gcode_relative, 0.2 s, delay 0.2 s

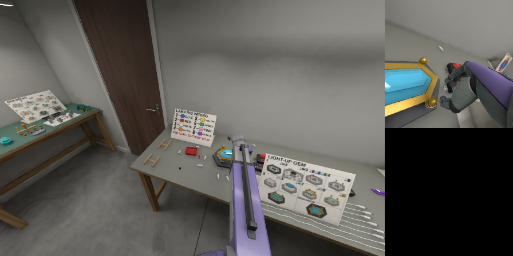R 615 -352 993, 0 0 -100, 30 -95 0, 34, tips 15 23 122, 24 72 123, 6 73 123, -9 32 79, -18 32 70. Base. Camera 42 151 1703, 80 -17 -57, -21 -98 0

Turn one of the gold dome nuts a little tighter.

G91 G1 X-0.8 Y8.4 Z-6.8 A0.2 B-0.4 C7.7 S34.9
